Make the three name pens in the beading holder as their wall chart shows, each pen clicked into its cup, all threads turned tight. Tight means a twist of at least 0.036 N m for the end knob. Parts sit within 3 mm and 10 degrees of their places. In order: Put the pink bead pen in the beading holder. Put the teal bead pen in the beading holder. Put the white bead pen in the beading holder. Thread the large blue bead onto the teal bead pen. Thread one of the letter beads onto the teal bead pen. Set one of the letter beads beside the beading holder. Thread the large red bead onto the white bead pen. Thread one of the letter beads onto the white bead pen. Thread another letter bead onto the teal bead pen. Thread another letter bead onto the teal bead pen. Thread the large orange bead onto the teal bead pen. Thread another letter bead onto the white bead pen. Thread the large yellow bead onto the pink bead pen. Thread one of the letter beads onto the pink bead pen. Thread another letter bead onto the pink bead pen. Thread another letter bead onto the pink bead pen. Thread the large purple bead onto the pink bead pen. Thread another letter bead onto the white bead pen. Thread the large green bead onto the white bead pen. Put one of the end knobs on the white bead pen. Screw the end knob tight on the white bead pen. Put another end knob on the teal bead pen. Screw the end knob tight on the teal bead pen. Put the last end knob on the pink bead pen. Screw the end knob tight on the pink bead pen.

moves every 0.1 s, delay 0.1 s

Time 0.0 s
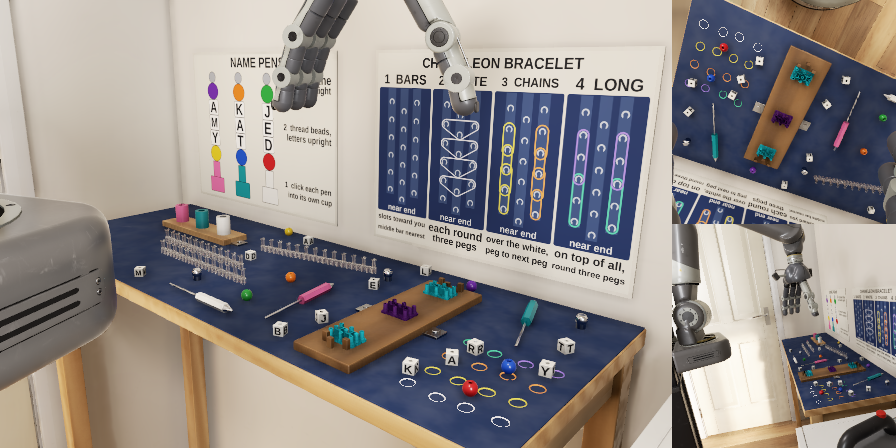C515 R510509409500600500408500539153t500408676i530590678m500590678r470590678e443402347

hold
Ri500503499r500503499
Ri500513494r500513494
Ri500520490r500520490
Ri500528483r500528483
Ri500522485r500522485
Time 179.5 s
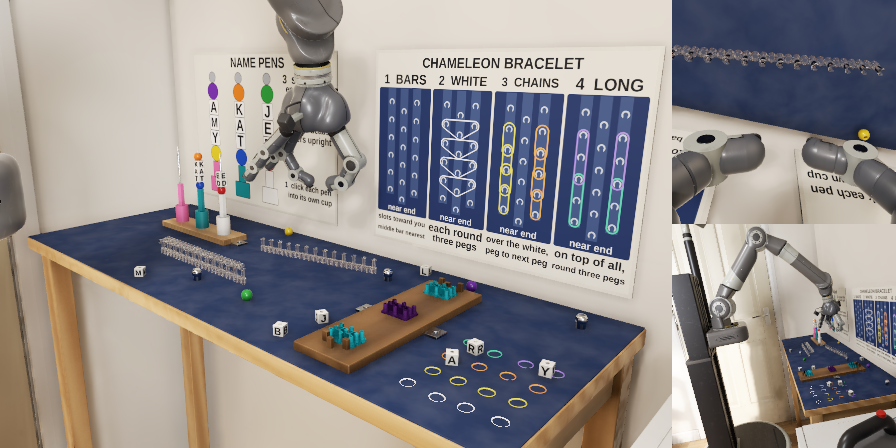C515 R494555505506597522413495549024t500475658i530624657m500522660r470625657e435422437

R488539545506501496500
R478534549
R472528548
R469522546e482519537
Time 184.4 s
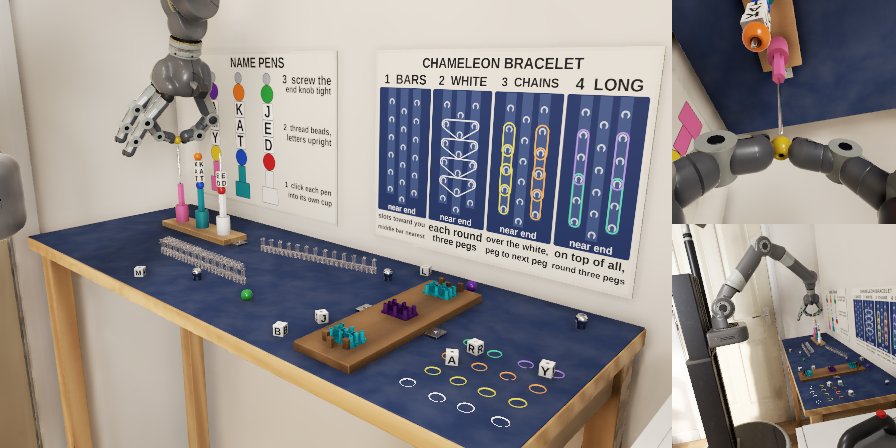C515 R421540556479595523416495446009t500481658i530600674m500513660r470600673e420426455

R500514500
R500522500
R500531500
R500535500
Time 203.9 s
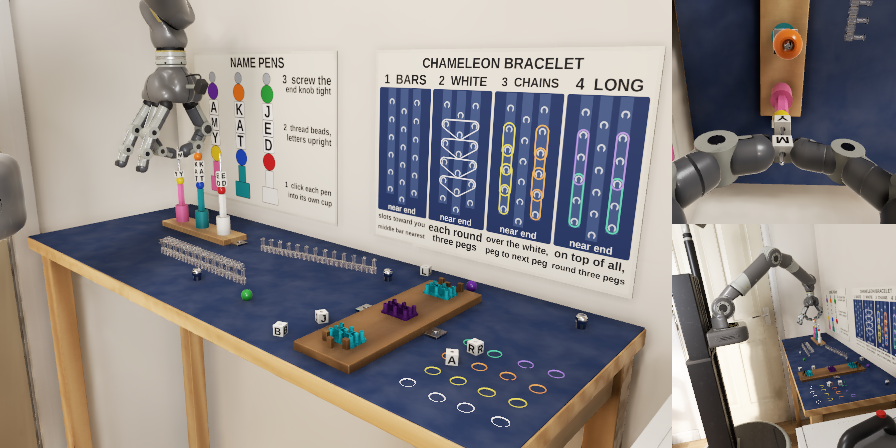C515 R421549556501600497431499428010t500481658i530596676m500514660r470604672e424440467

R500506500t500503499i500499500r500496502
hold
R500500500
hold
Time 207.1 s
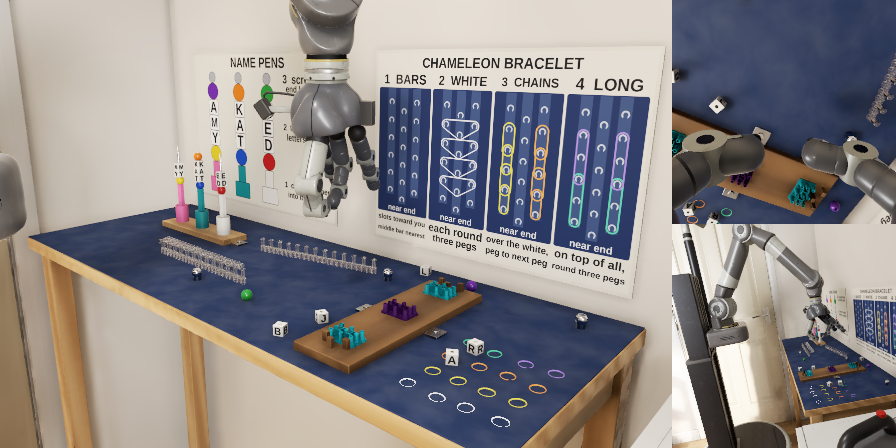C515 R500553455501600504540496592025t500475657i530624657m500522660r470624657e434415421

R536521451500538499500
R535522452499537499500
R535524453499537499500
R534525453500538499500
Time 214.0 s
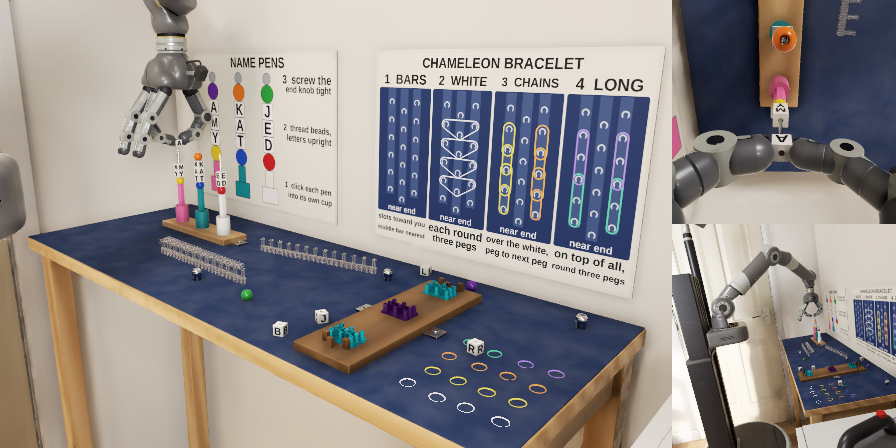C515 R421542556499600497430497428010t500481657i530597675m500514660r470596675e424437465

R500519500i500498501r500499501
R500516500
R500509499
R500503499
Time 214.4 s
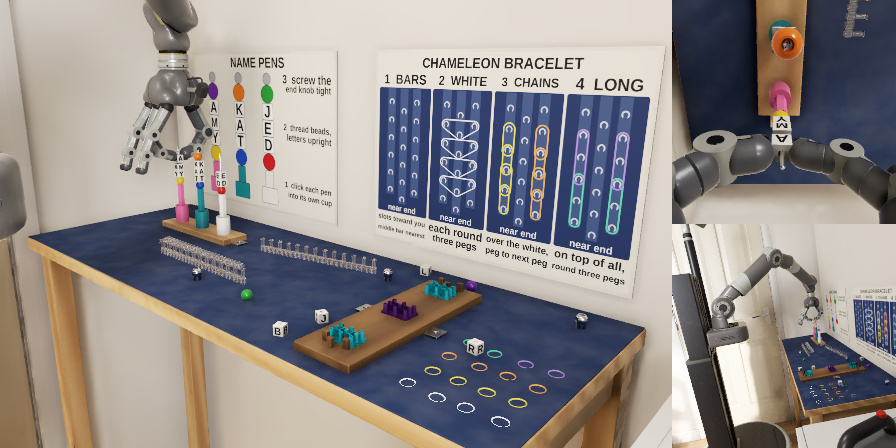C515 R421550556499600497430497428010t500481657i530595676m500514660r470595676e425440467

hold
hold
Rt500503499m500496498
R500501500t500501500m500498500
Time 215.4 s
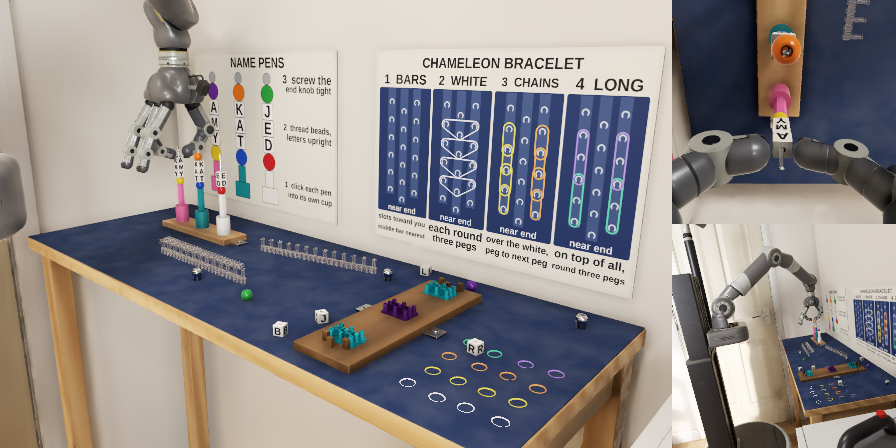C515 R422547555499600497430497429016t500477658i530595676m500517660r470595676e425439466

R539473472500515501500i500520487r500517490
R547480466500522502500i500515490r500516489
R552489463501527502500i500510492r500512491
R553495461502529502500i500508494r500509492
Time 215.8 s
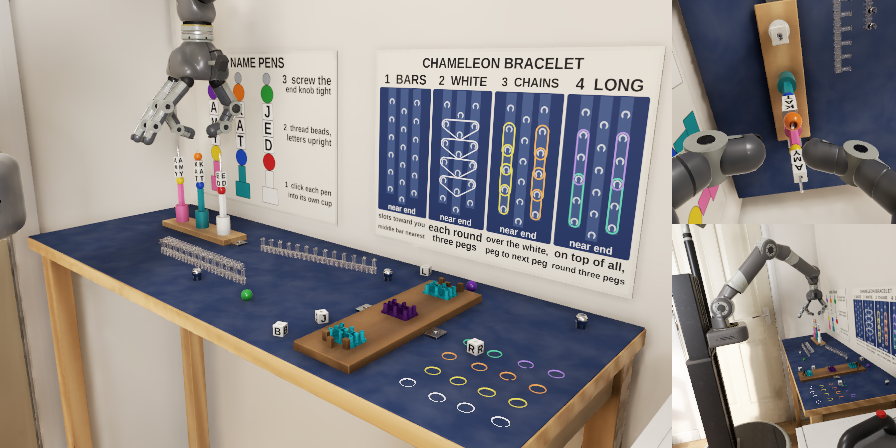C515 R438536544497600499416497445024t500475657i530616663m500523660r470615665e430430454

R553499461502529502500r500505496
R553502461503530502500r500504497
R553506461504530502500r500503497
R552509461504529502500r500503497
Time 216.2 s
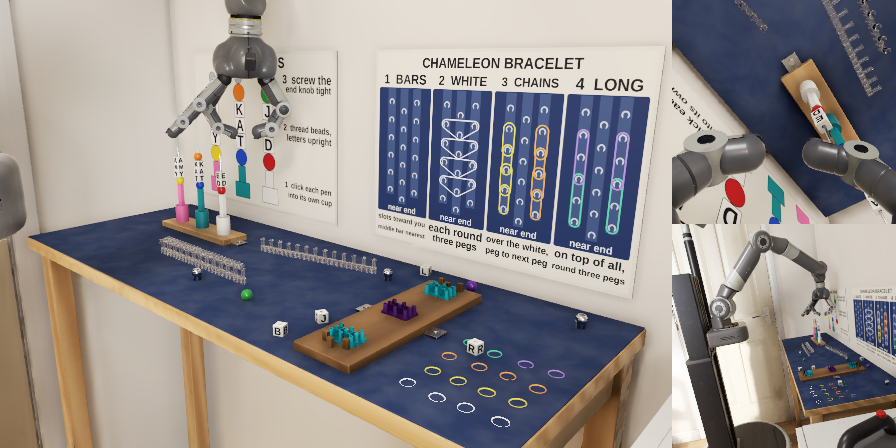C515 R462535527495600505401495488024t500475658i530625657m500523660r470622660e435423440

R552511461504527501500
R552512461503523500500
R551514462503516500500
R551516463504510500500
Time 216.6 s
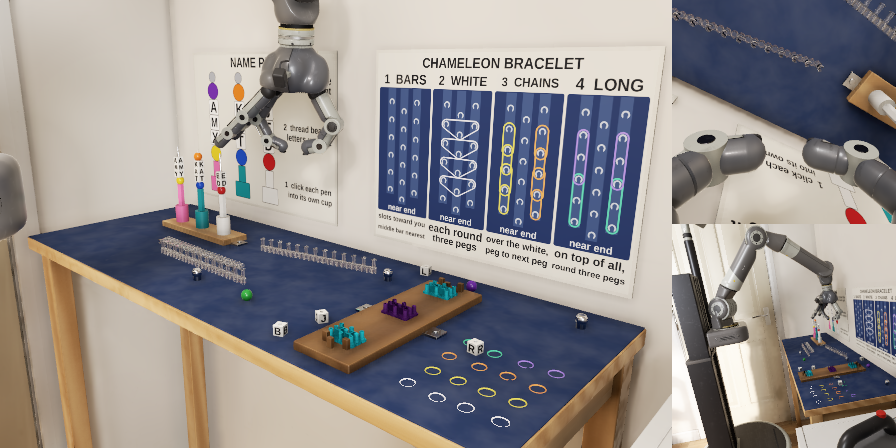C515 R485540510496599513404493529024t500475658i530624657m500523660r470624657e440422430

R551518463504505499500
R551519462504502499500
R550522463504500499500
R550524463504500499500
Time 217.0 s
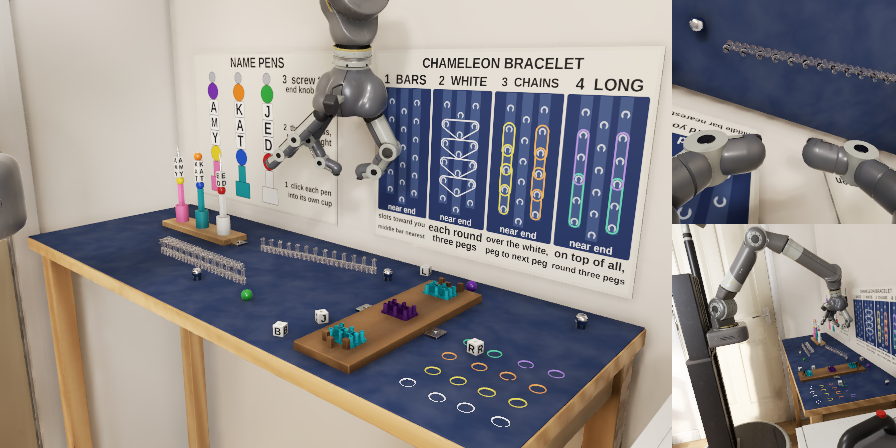C515 R508547494498598519408491538024t500475658i530624657m500523660r470625657e451427422

R548526465503500499500
R547528466502500499500
R546531467
R544534468
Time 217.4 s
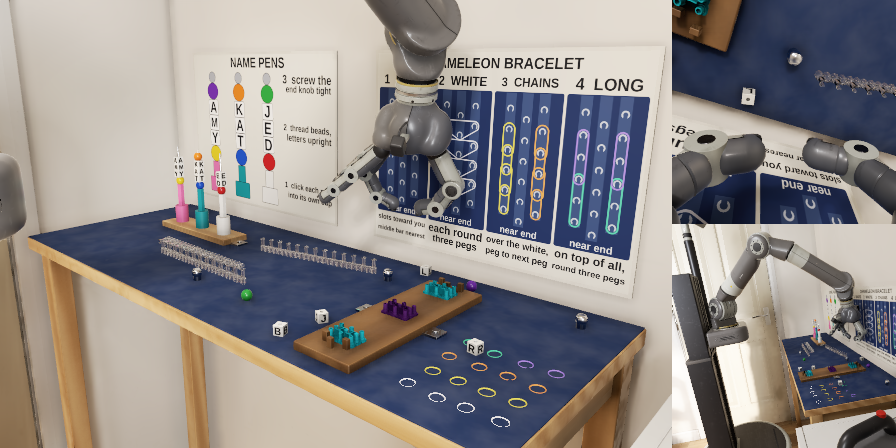C515 R530559479498597523408489537024t500475658i530624657m500523660r470625657e465439413

R538535472
R531534478
R521526486
R511517492
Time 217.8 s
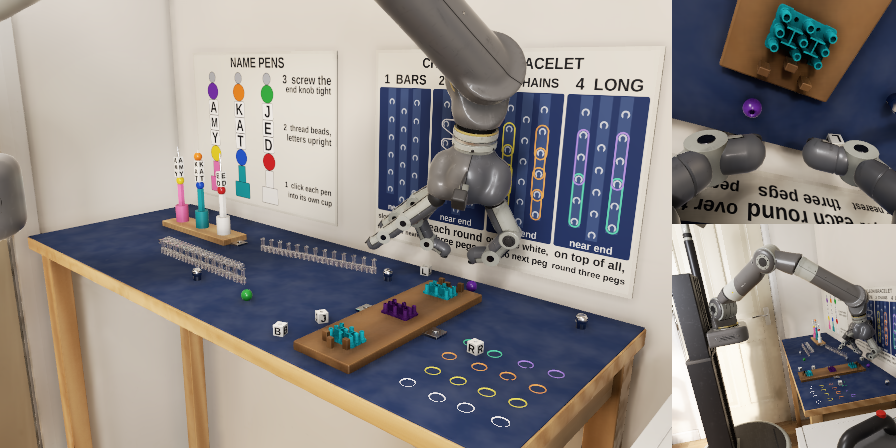C515 R548574467497597523408489537024t500475658i530624657m500523660r470625657e476455409

R504507497i500500499
hold
Ri500501499
Ri500503497
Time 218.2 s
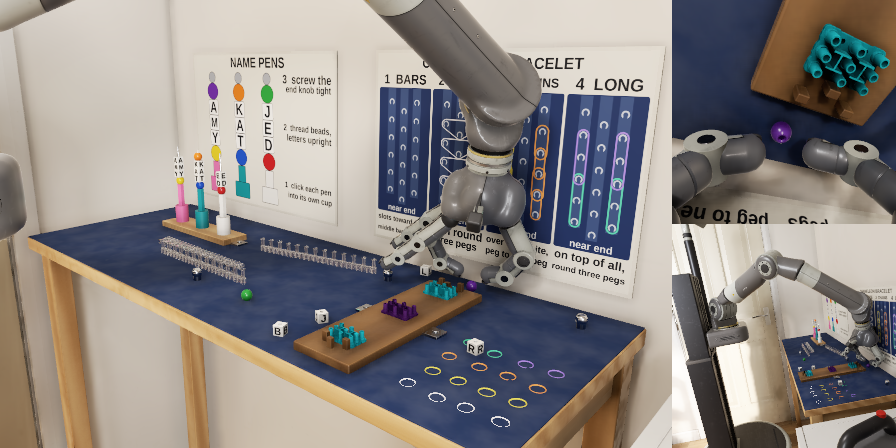C515 R551579464498597523408489537024t500475658i530622660m500523660r470625657e478460409

Ri500503497
Ri500505496
R500503501t500505500i500504496m500495500
R499510501
R499512501i500503497m500495500
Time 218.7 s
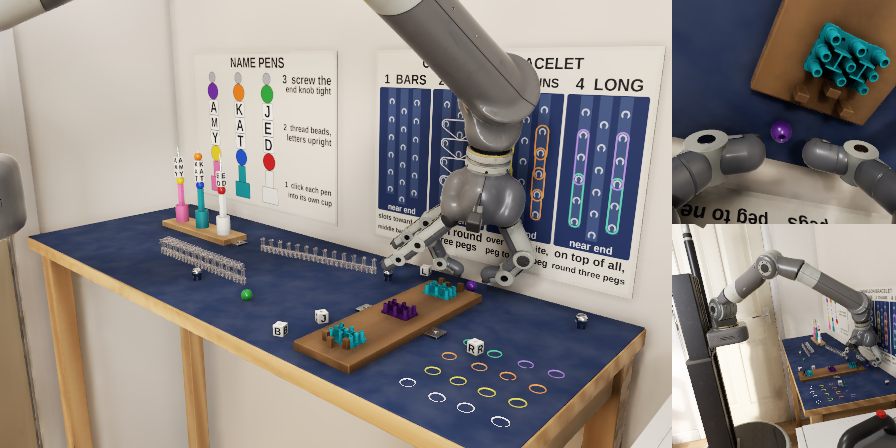C515 R551579465499597523408490537023t500476658i530622660m500522660r470625657e478460409

R499509500t500503500m500495500
R500504500t500503500m500495500
Rt500503500m500495500
Rt500503500m500495500
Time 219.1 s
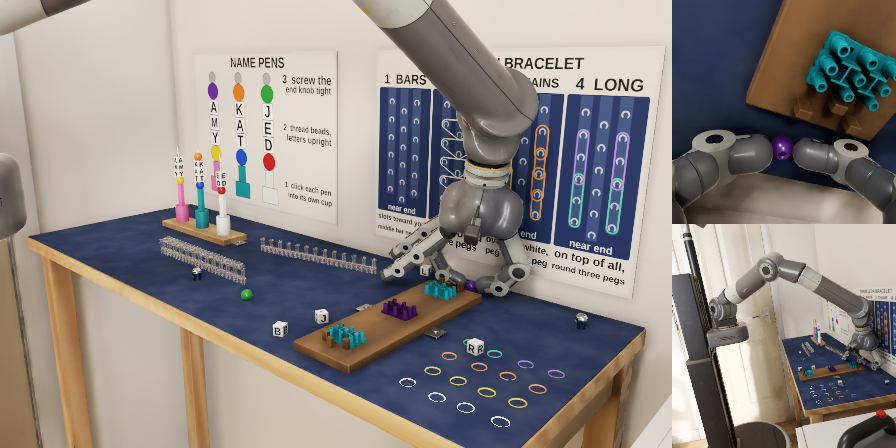C515 R551583465498597523408490537012t500481658i530621661m500516660r470625657e479462409

Rt500500499i500503497m500498498r500499501
Rt500501498i500500499m500496497r500493506
Ri500496503
R500498500t500503499i500495504m500495498r500492506
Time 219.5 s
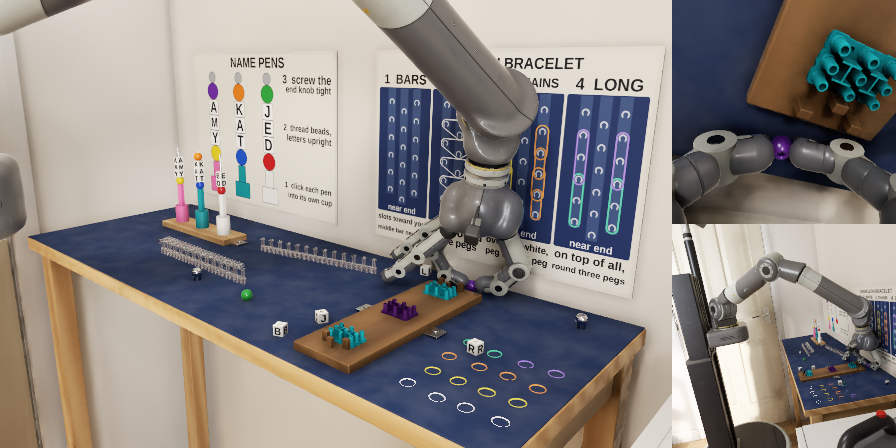C515 R551583465499597523408490537009t500481657i530618663m500513660r470621660e479462409

R499494500i500497503r500492506
R495487502500499500500i500499501r500492506
R489477506500497500500t500503499i500499500r500492505
R479467511500495500500i500499501r500492505
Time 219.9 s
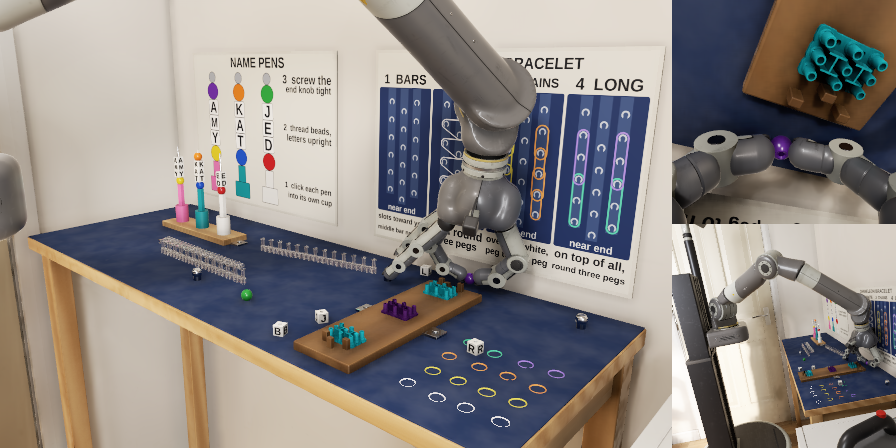C515 R549579465498597523407490536009t500481658i530613667m500513660r470612667e478460409

R469461517500494500500i500498501r500492505
R462460523500493501500i500496503r500492504
R458462528500492501500i500497502
R455466531499492501500
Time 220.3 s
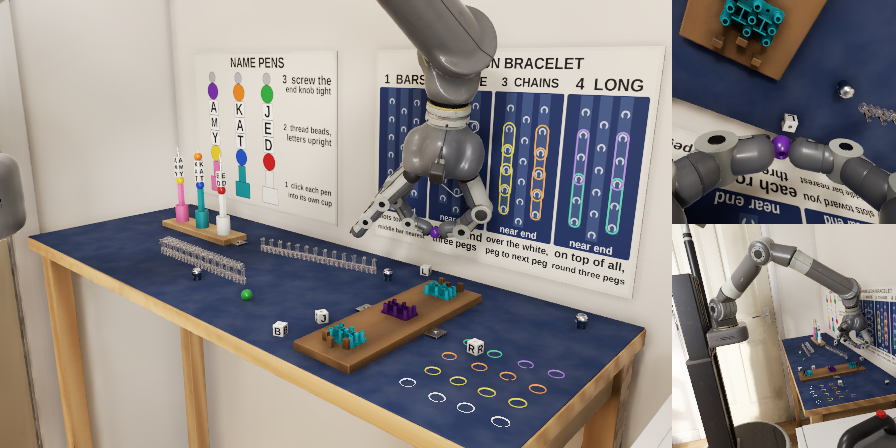C515 R535562474497597523404490527009t500482658i530610669m500513660r470602673e470445409

R453469532499492501500i500501499
R453472533500492501500i500500499
R453474534500493501500i500499501
R452476535500493501500i500496502e476480515
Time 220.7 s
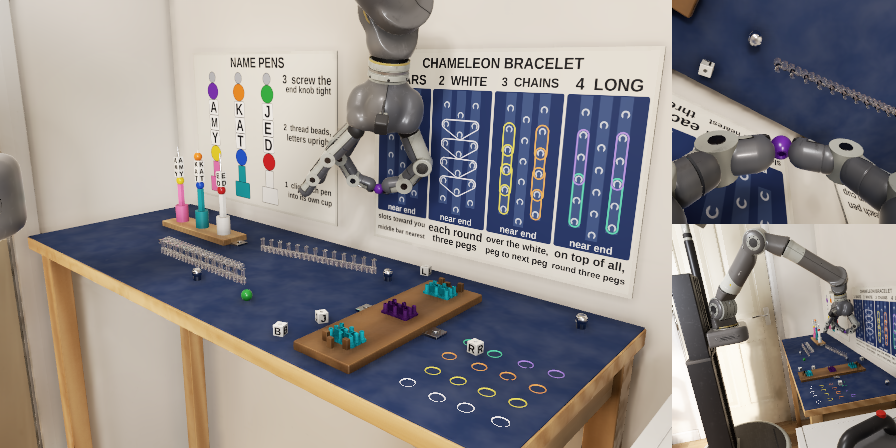C515 R514549487494597522402491515009t500482658i530608670m500513660r470600673e458432413

R451478536500492501500
R451480537500492501500i500499500
R452482536500492501500i500498501
R451483537500493501500i500496502
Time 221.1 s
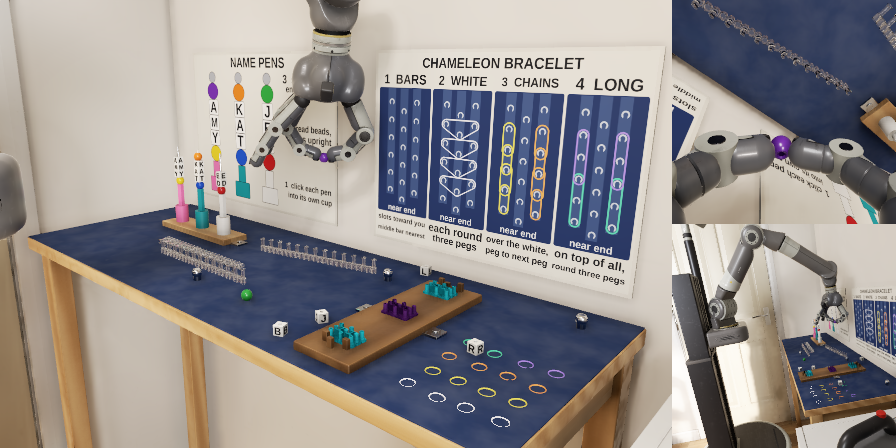C515 R492540503491597521401490504009t500482658i530605671m500513660r470600673e448423419

R451485538500494501500
R450487538500495501500
R451488538500497500500
R451490538
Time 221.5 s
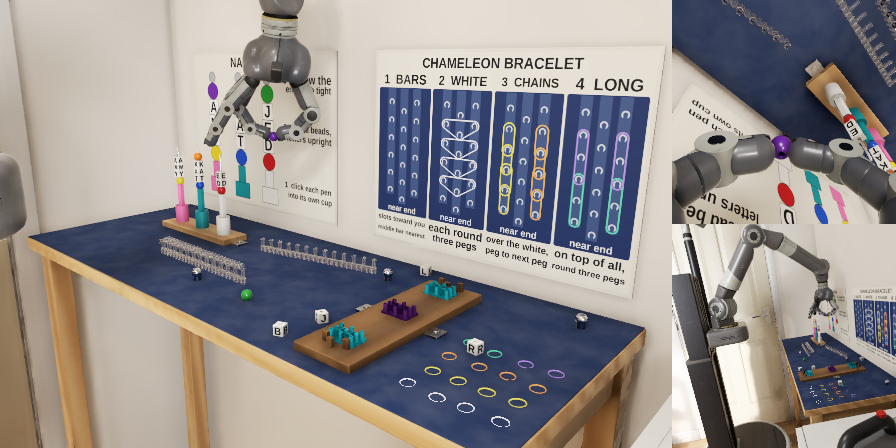C515 R470533519489597520401490495009t500482658i530601673m500513660r470600673e440420426

R450493539
R450496539
R450498539
R450503538
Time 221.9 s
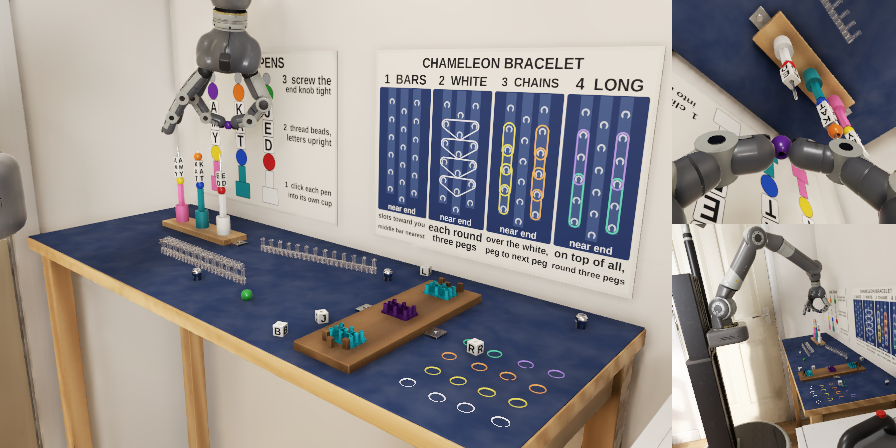C515 R447530536489597520401490495009t500482658i530601673m500513660r470600673e433420435

R451509537
R456513534
R463518528
R474517520
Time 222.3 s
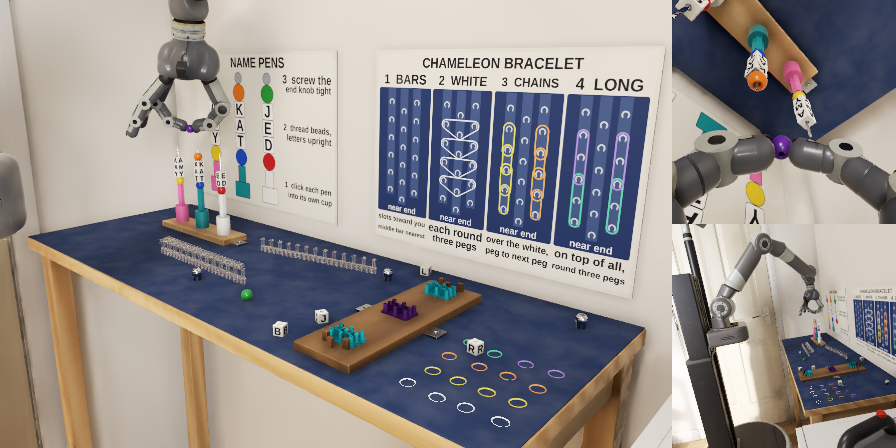C515 R426535552489597520401490495009t500482658i530601673m500513660r470600673e427424448

R486513512
R495508504
R499503501
R500500500
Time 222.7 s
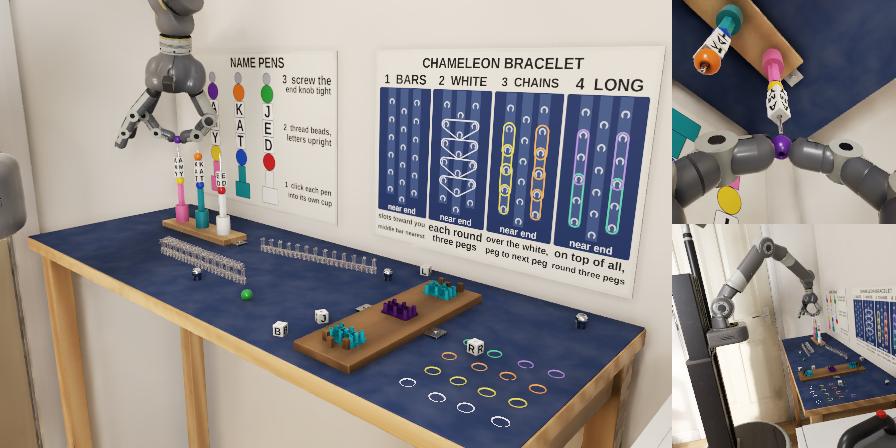C515 R421540556489597520401490495009t500482658i530601673m500513660r470600673e426428454

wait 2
R500501499
R499501498
R500502499
R500504500
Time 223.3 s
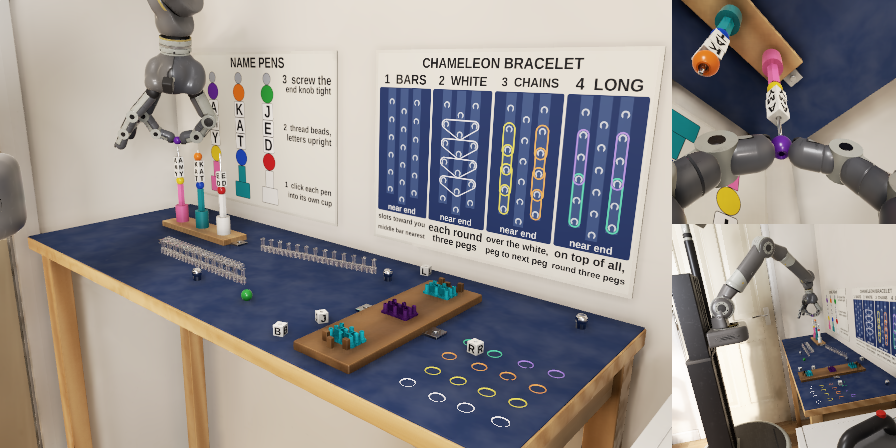C515 R420540556489597520401490495008t500482658i530601673m500513660r470600673e426428454

R500508500
R500511500
R500511500
R500509500
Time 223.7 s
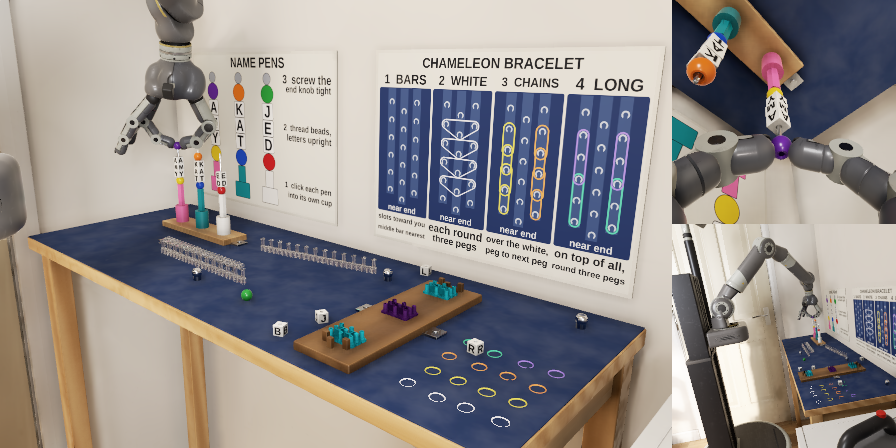C515 R420544556489597520401490495009t500482658i530601673m500513660r470600673e426429455

R500505500
hold
hold
R500501499i500499500m500497499
Rt500501500m500499500
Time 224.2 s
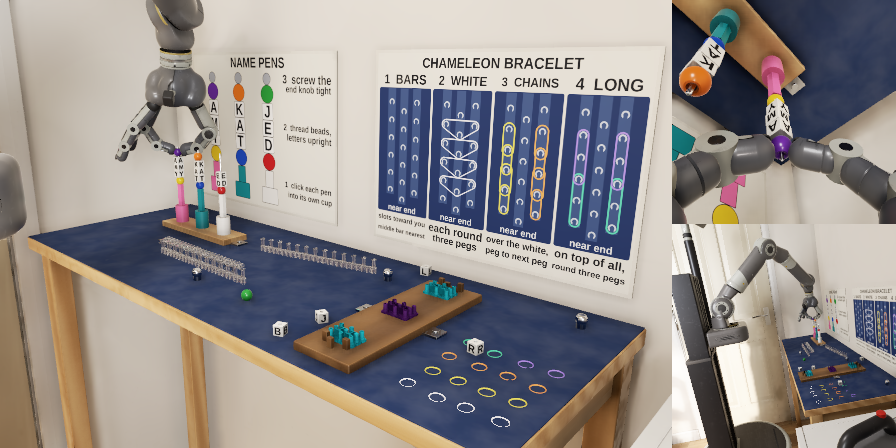C515 R420546556489597520401490495009t500482658i530601673m500513660r470600673e427430456

R501501500t500499500i500501500m500501500
R500499500t500497500i500501500m500502500
R500494498500501500500t500496500m500503500
R500486495500505500500t500495500m500504499
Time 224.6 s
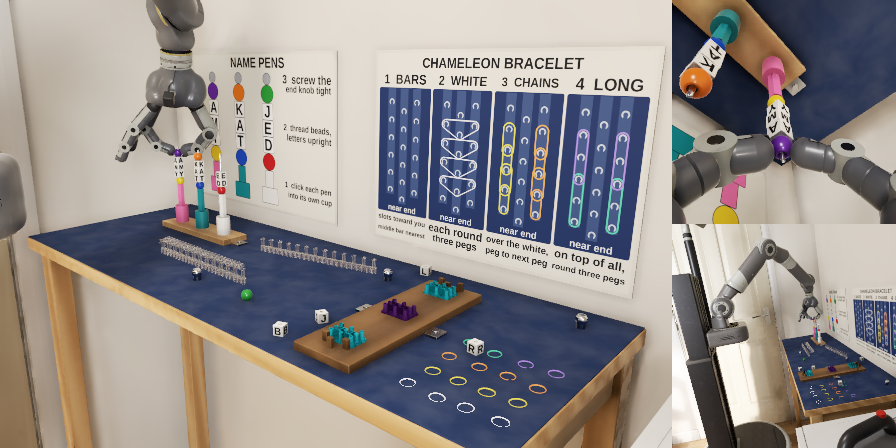C515 R420546556489597520401490495011t500481658i530602673m500515660r470600673e427430456

R501476488499513500500t500497500i500511493m500506500r500512493
R501468479499521500500i500516490m500505500r500518489
R501466472499527500500i500516489r500518488
R501470468498529500500i500513490r500513490
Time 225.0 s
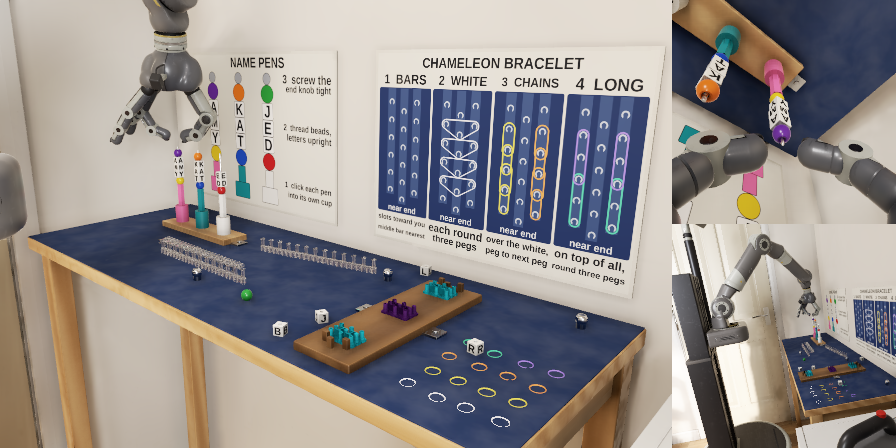C515 R421537551493597522402490514020t500477658i530610668m500520660r470609668e421422449

R501480474498524500500i500508493r500508494
R500489483498516500500i500506495
R500495492498507500500r500503498
hold
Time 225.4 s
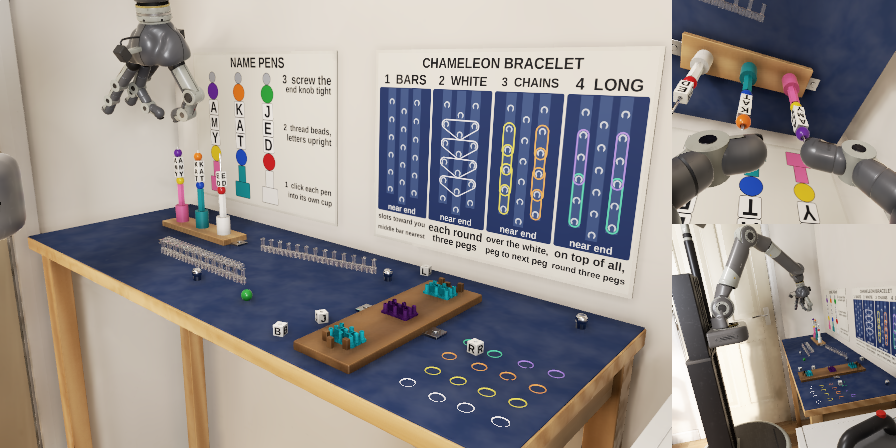C515 R422527539501598522413490548022t500476658i530623658m500521660r470623658e412413438

Rr500501499
hold
R500500500500500500500
Rt500492508m500508507
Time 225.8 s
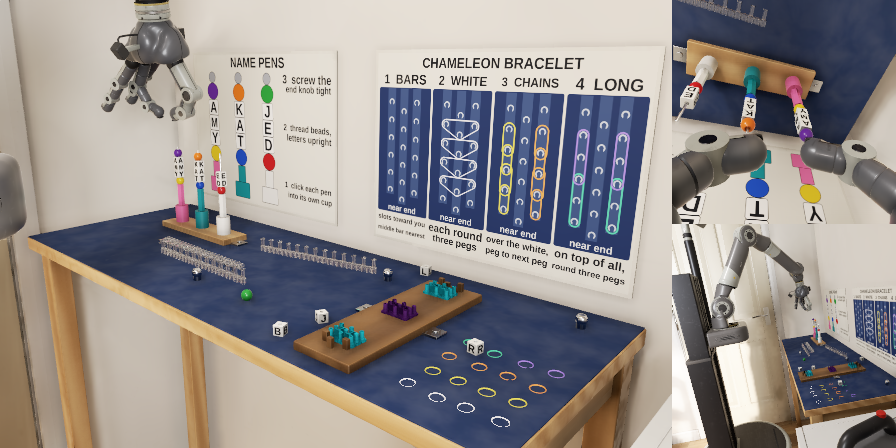C515 R422527539501598520413491549022t500476658i530624657m500521660r470624657e411412438

Rt500474518m500529518
Rt500449520m500547519
Rt500443512m500554511
Rt500458502
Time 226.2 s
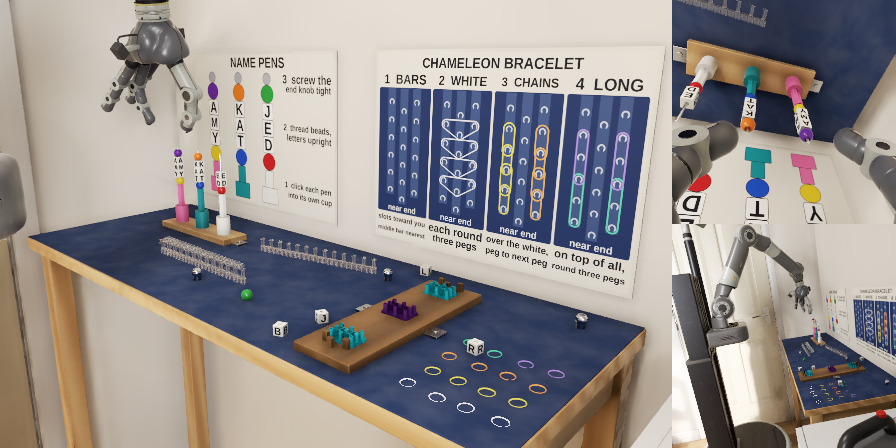C515 R422527539501598521414491549091t500444678i530624657m500558680r470625657e411412438

Rt500477497m500524497
Rt500488496
hold
Rt500501499m500497499
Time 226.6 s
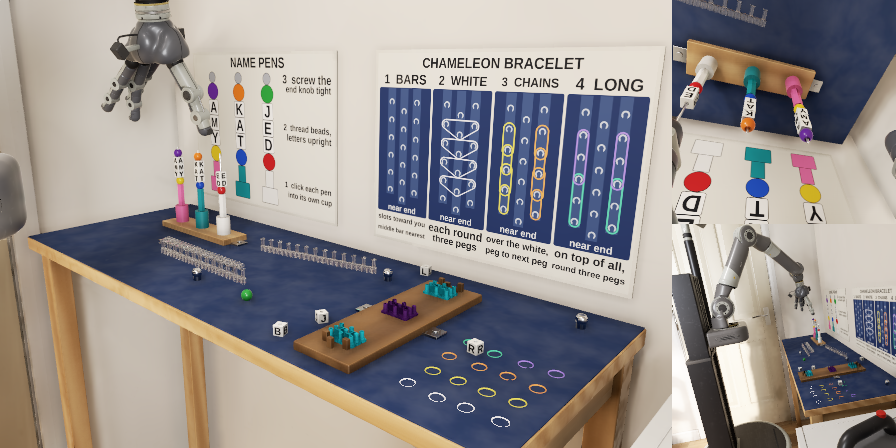C515 R422527539501598521414491549153t500410677i530624657m500589679r470625657e411412438

R501500499500502500500t500510500m500489500
R502500497500505500500t500511500m500489500
R505501493500510500500t500511499m500490499
R508502489499516500500t500508499m500490499
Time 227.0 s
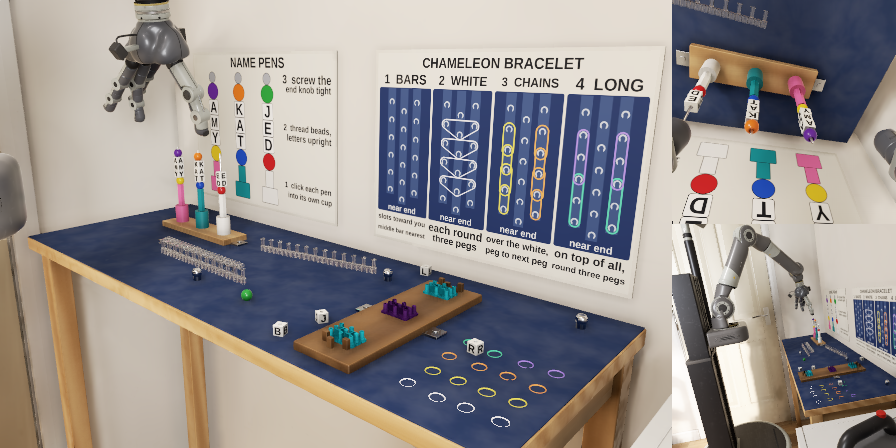C515 R422527538502598520416491554137t500419677i530624657m500579679r470625657e411412438

R511503483499524500500t500507499m500489499
R514504478499531500500t500506500m500488500
R518505473498537501500t500506500m500487500
R520507471498541501500t500507500m500487500
